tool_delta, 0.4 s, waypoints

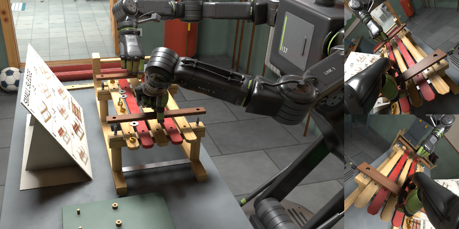R -96 524 1168, 0 100 0, 30 0 -96, 12, tips 17 28 106, 18 65 107, 6 45 62, -10 43 56, -22 42 51. L -21 523 904, 0 100 0, 26 0 -96, 12, tips 17 -28 107, 18 -64 108, 6 -45 63, -10 -42 56, -22 -42 51. Base. Camera 703, 2 49 87, 100 -4 0

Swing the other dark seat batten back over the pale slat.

R498498514500500499488t500508497i501493497m500499501r500499500l500500500 L500502514500500499488t501492496i501510495m500500500r500500500l500500500 B500500500
